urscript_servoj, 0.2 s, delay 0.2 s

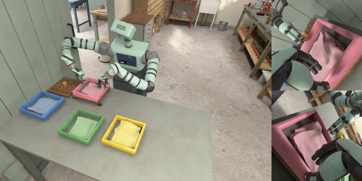R joints 95 94 -73 111 146 -64 -48, 518 -250 98, 23 1 -97, -1 100 0, 27, tips 13 19 104, 18 60 106, 3 59 106. L joints 84 29 -38 103 102 -100 15, 517 -52 98, 23 0 -97, 0 100 0, 27, tips 13 -20 104, 18 -59 105, 4 -59 106. Torso joints 115. Base. Camera 1351 465 858, -74 -22 -63, -32 95 4
servoj([1.6587, 1.6422, -1.2712, 1.9302, 2.5460, -1.1240, -0.8415]) # right
rq_move(169) # right
set_thumb([0.013, 0.019, 0.104]) # right
set_index([0.018, 0.060, 0.106]) # right
set_middle([0.003, 0.059, 0.106]) # right
servoj([1.4594, 0.5121, -0.6622, 1.7995, 1.7727, -1.7472, 0.2578]) # left
rq_move(170) # left
set_thumb([0.013, -0.020, 0.104]) # left
set_index([0.018, -0.059, 0.105]) # left
set_middle([0.004, -0.059, 0.106]) # left
set_torso([0.115])
set_base([0.000, 0.000, 0.0000])

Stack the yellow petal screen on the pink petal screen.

servoj([1.6746, 1.6489, -1.2617, 1.9268, 2.5595, -1.1474, -0.8176]) # right
rq_move(168) # right
servoj([1.4793, 0.5177, -0.6570, 1.7944, 1.7940, -1.7528, 0.2562]) # left
rq_move(171) # left
set_index([0.017, -0.059, 0.105]) # left
set_middle([0.003, -0.059, 0.106]) # left
set_base([0.000, 0.000, 0.0001])
